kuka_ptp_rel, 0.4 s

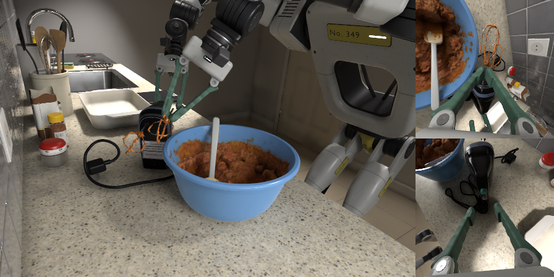R joints -33 138 44 99 -19 15 -84, 692 -214 121, 35 54 -76, 85 -53 1, 48. L joints 124 7 -81 63 -74 -20 20, 788 23 178, 52 -17 -84, 70 -48 53, 2. Torso joints 437. Camera 1019 547 381, -48 -77 -41, -86 51 5

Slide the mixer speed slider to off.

R: PTP_REL {A1 -0.62, A2 0.47, A3 0.15, A4 -0.90, A5 -0.03, A6 0.36, A7 1.20}
L: PTP_REL {A1 0.00, A2 -0.84, A3 -0.25, A4 -1.79, A5 0.34, A6 0.00, A7 -0.09}
L: GRIP(0.0)
